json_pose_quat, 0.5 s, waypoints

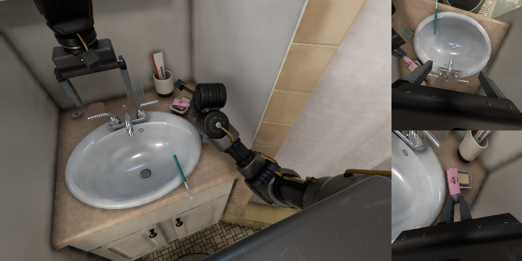R 629 -220 118, 67 0 -74, 60 -58 55, 14. L 552 42 311, 0 0 -100, 0 100 0, 110. Head -22 50. Camera 122 -29 616, 60 -24 -77, -37 -93 0
{"right": {"position": [0.629, -0.220, 0.118], "rotation": [0.166, 0.829, 0.427, 0.320], "gripper": 0.014}, "left": {"position": [0.552, 0.042, 0.311], "rotation": [0.000, 0.000, 1.000, 0.000], "gripper": 0.110}, "head": [-0.384, 0.873]}

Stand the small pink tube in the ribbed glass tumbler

{"right": {"position": [0.717, -0.213, 0.173], "rotation": [0.262, 0.649, 0.655, 0.285], "gripper": 0.000}, "left": {"position": [0.552, 0.041, 0.311]}}
